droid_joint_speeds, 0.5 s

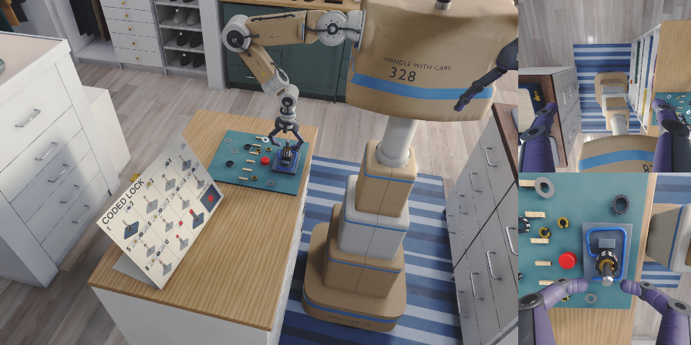R joints 20 87 -109 133 -2 -45 4, 26 -403 110, 0 0 -100, 4 100 0, 39, tips 0 -28 130, 0 27 131. L joints 155 -14 -146 65 -43 85 -97, 396 82 616, 1 0 -100, 0 -100 0, 126, tips 0 75 146, 0 -74 147. Torso joints 737. Base. Camera 1119 -258 1062, -69 -16 -70, -22 98 -1

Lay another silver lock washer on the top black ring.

[0.32, 0.00, 0.41, -0.11, -0.94, 0.24, 0.46, 0.69, 0.000, 0.000, 0.000, 0.000, 0.000, 0.000, 0.00, 0.00, 0.00, 0.00, 0.00, 0.00, 0.00, 0.00, 0.000, 0.000, 0.000, 0.000, 0.000, 0.000, 0.000, 0.000, 0.000, 0.000]
